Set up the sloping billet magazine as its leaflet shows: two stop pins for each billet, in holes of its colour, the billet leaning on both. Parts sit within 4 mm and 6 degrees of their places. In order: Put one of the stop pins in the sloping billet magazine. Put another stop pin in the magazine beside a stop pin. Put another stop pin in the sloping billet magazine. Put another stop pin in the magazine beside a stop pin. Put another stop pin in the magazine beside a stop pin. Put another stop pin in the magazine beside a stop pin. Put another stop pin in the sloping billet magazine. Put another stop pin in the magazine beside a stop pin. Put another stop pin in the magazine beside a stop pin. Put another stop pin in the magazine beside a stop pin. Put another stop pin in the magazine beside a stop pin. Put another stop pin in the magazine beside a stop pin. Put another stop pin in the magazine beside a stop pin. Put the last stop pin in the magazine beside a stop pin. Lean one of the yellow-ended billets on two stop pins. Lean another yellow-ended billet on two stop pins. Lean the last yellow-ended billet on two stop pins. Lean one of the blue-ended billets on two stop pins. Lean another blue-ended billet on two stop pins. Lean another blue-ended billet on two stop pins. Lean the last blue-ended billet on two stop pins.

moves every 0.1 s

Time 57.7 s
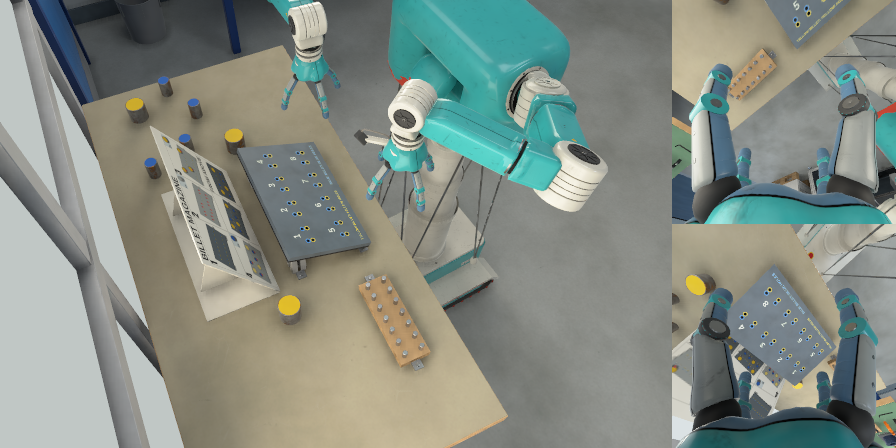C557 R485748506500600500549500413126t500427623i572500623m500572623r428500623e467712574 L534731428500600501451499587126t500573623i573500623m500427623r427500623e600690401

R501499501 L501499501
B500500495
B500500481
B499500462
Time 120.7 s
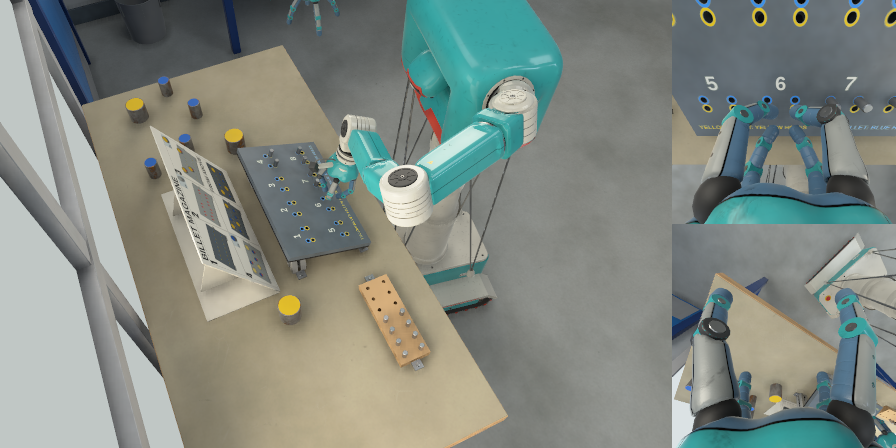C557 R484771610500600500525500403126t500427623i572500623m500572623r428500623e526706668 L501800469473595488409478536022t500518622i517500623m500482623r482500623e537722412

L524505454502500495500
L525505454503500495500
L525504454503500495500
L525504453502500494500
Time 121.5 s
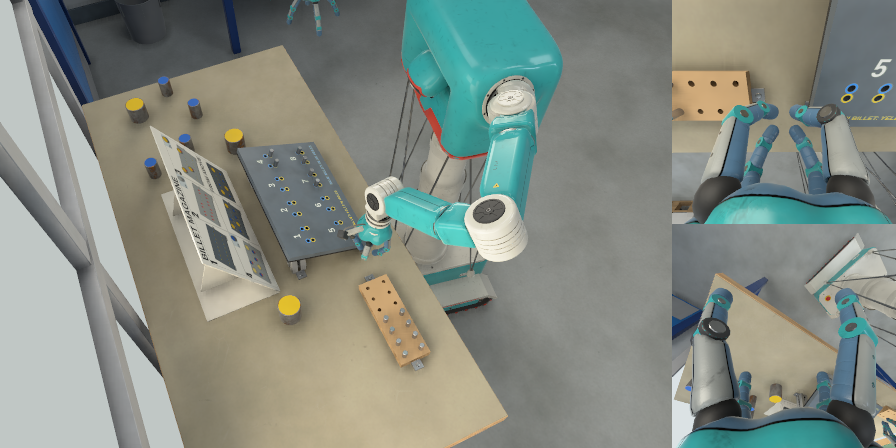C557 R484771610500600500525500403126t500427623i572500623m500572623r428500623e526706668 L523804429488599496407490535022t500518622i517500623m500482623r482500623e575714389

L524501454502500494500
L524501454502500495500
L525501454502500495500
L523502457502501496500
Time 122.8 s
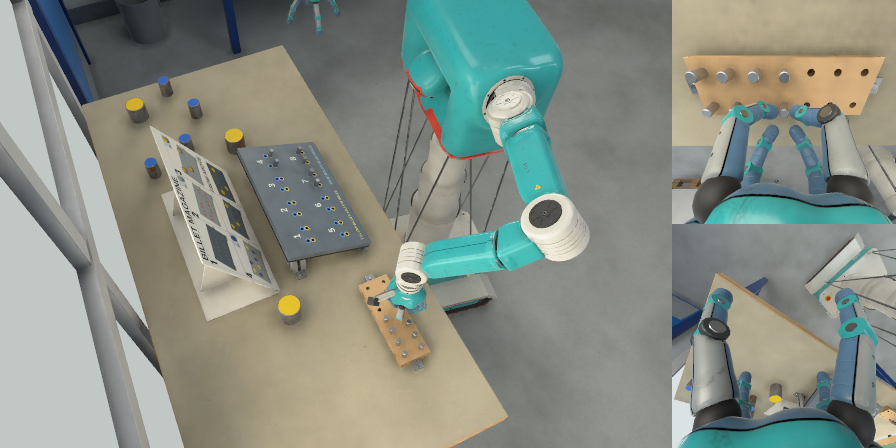C557 R484771610500600500525500403126t500427623i572500623m500572623r428500623e526706668 L541809395500600501406499535022t500518622i517500623m500482623r482500623e597710387

L500499500
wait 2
L501505500
L501510501t500497500i497500500m500504500r503500500
L500511501i496500500m500505500r504500500e493503499
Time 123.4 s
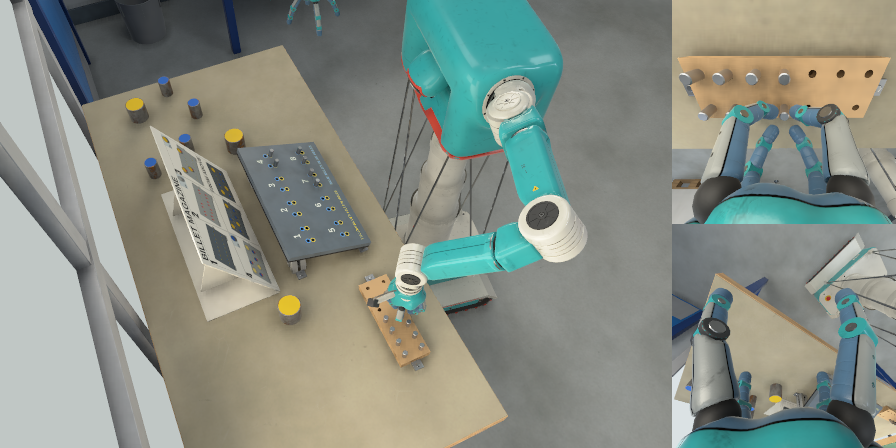C557 R484771610500600500525500403126t500427623i572500623m500572623r428500623e526706668 L541811395500600501406499535021t500517622i517500623m500483623r483500623e596711387

L500510500t500496500r504500500e491502500
L500505500t500496501i496500500m500505500r504500500
Li496500500m500505500r504500500
Lt500496500i496500500m500505500r505500500
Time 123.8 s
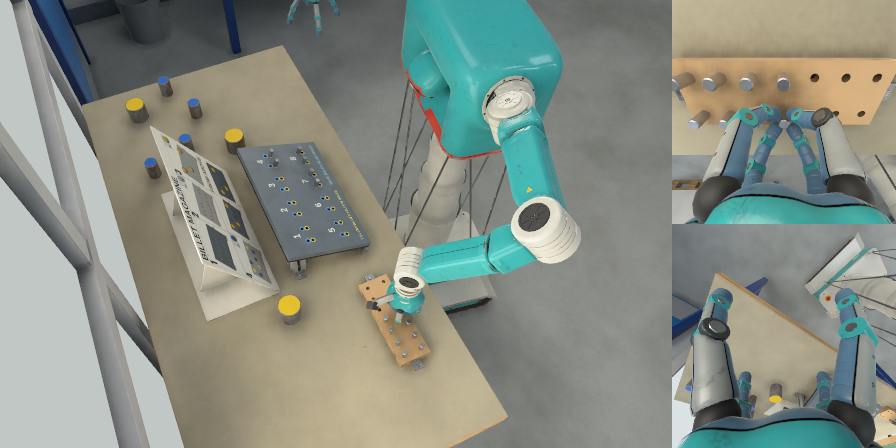C557 R484771610500600500525500403126t500427623i572500623m500572623r428500623e526706668 L541814395500600501406500535011t500512623i513500623m500488624r487500623e594711387

Lt500496500i495500500m500502500r505500500
L500498500t500499499i499500500m500502499r501500500
L501491500t500493496i490500495m500512494r509500495
L500483500t500487492i482500488m500521487r518500488
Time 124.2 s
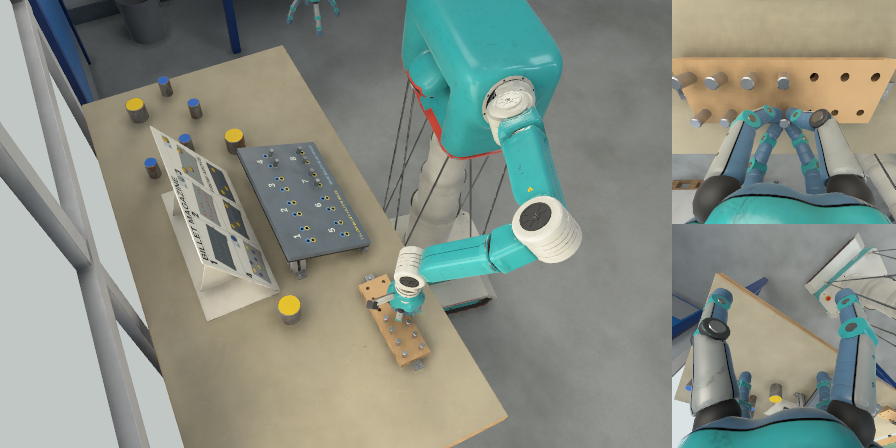C557 R484771610500600500525500403126t500427623i572500623m500572623r428500623e526706668 L541813395500600501406499535009t500511623i511500624m500490624r489500623e595711387

L499482502t500482489i476500483m500525482r523500483
L496485506i477500484m500524483r522500484
L486485516499500502500i478500485m500523484r521500486
L476484526499500503500
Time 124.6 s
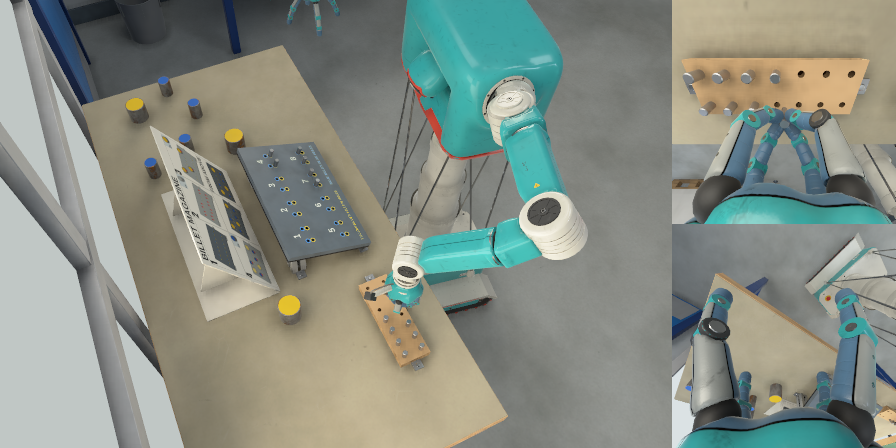C557 R484771610500600500525500403126t500427623i572500623m500572623r428500623e526706668 L538806398498600500406498535006t500511623i510500623m500491623r491500622e596708388

L470485533498500503500
L465487537498500504500
L463488540498500505500
L464489540497500506500
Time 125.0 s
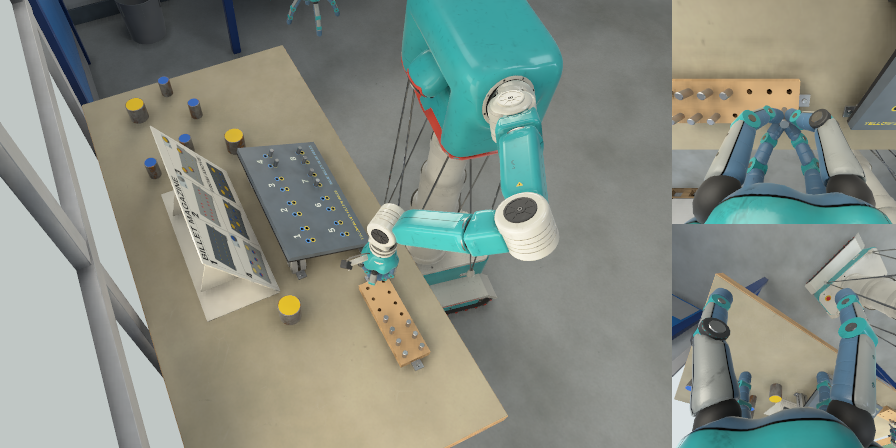C557 R484771610500600500525500403126t500427623i572500623m500572623r428500623e526706668 L523800414493600497406494535006t500511623i510500623m500491623r491500622e583710388

L464488540497500507500e461502509
L464488540497500507500e459501512
L464489540497500506500e458503515
L464489541498500506500e458504518
